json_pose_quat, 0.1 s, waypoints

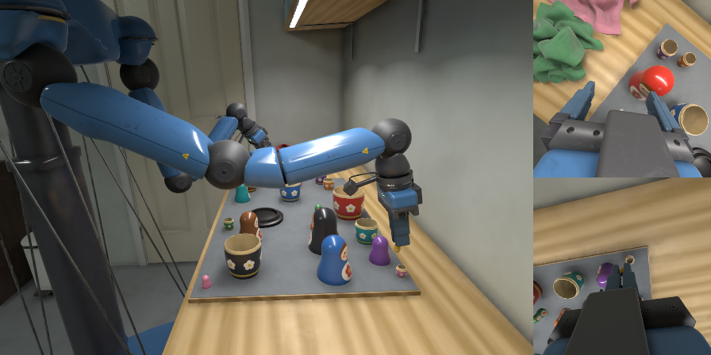R 750 -188 97, 17 1 -99, 1 -100 0, 8. L 461 435 135, 51 29 -81, 50 -87 0, 94. Base. Camera 498 -786 449, -4 95 -32, 100 3 -6
{"right": {"position": [0.750, -0.188, 0.097], "rotation": [0.002, -0.996, -0.006, -0.084], "gripper": 0.008}, "left": {"position": [0.461, 0.435, 0.135], "rotation": [0.078, -0.920, -0.244, -0.295], "gripper": 0.094}, "base": [0.000, 0.000, 0.000]}

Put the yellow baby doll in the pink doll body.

{"right": {"position": [0.756, -0.203, 0.084], "rotation": [0.001, -0.996, -0.007, -0.086], "gripper": 0.006}, "left": {"position": [0.461, 0.436, 0.135], "rotation": [0.078, -0.921, -0.242, -0.294]}, "base": [0.000, 0.001, 0.000]}
